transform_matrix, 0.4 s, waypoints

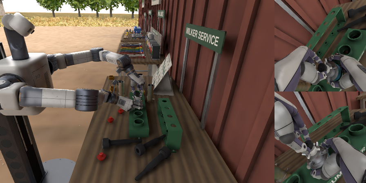R 636 127 85, 68 57 -47, 64 -76 0, 65, tips 16 7 124, 24 87 125, 6 87 125, -10 43 56, -22 42 51. L 638 128 156, -1 1 -100, -90 43 1, 12, tips 16 -28 124, 16 -65 126, 7 -43 69, -10 -40 61, -21 -40 55. Base. Camera 600 -856 641, 3 90 -43, 100 -3 1
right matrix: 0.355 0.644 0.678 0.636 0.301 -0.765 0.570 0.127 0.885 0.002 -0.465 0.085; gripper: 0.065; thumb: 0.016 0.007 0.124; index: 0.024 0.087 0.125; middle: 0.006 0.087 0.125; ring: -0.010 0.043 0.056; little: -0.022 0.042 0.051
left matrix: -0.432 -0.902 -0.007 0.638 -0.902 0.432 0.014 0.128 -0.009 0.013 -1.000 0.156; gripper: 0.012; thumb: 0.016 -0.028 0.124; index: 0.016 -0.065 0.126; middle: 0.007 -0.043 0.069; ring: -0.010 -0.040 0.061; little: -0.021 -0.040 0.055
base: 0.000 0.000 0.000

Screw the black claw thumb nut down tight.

right matrix: 0.358 0.644 0.676 0.635 0.301 -0.765 0.570 0.126 0.884 -0.001 -0.468 0.082; gripper: 0.050; thumb: 0.016 0.038 0.120; index: 0.023 0.073 0.124; middle: 0.006 0.072 0.123; ring: -0.011 0.043 0.056
left matrix: -0.932 -0.362 0.002 0.639 -0.362 0.932 0.013 0.129 -0.007 0.012 -1.000 0.157; gripper: 0.000; thumb: 0.016 -0.040 0.120; index: 0.018 -0.048 0.121; middle: 0.007 -0.043 0.064; ring: -0.010 -0.041 0.057; little: -0.021 -0.040 0.052
